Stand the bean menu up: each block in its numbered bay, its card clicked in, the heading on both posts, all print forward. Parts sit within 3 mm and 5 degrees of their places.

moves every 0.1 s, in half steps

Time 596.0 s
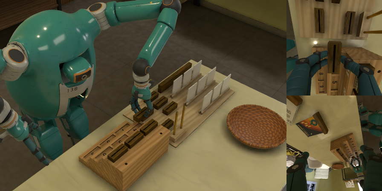C540 R428731465544588520458500591126t500425646i512574647m488574647e337679490 L510782561507600494576491436027t500522645i512478646m488478646e536685621

L429492420492500491500
L429500420494500492500
L430500419492500493500e456506404
L430502419492500493500e449506406
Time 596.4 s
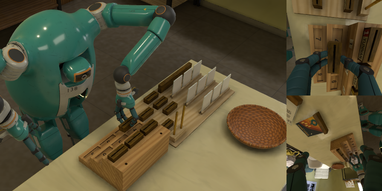C540 R428731464544588520458501591126t500425646i512574647m488574647e337679490 L495781544513599489576483437027t500522645i512478646m488478646e529685600

L431502417492500493500e444510412
L434502417492500493500e440514417
L438502415494500492500e436514424
L445508419494500492500e438522434
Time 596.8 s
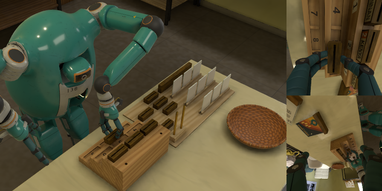C540 R428731465544588520458501591126t500425646i512574647m488574647e337679490 L481782526518597485575476438027t500522645i512478646m488478646e516688581

L456510428492502493500e445520448
L472520453
L487524475
L496514489
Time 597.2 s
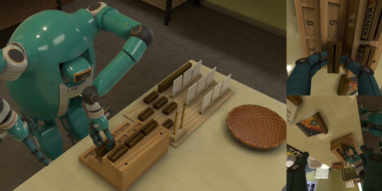C540 R428731464544588520458501591126t500425646i512574647m488574647e337679490 L474785515521596482574473438027t500522645i512478646m488478646e507693573

L498506496498500499500
hold
hold
hold
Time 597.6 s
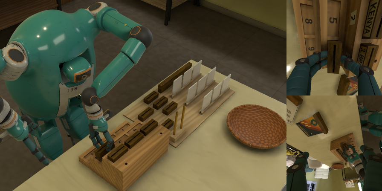C540 R428731465544588520458501591126t500425646i512574647m488574647e337679490 L474786514522596482573472438027t500522645i512478646m488478646e506694572

hold
L500506500
L499512502
L499516502
L500516500
